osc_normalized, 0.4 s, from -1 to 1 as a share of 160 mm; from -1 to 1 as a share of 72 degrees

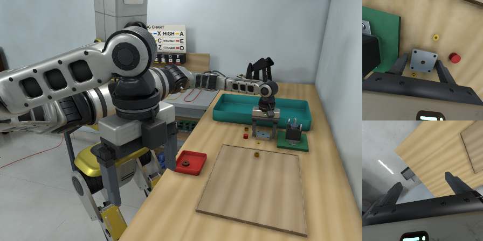R 462 -257 1099, 0 0 -100, 0 100 0, 110. L 305 520 817, 0 0 -100, -91 -41 0, 71. Base. Camera 758 -473 1369, -63 65 -42, 73 68 -3

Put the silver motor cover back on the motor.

[0.000, 0.000, 0.000, 0.000, 0.000, 0.000, -1.00, 0.000, 0.000, 0.000, 0.000, 0.000, 0.003, 0.43, 0.000, 0.000, 0.000]
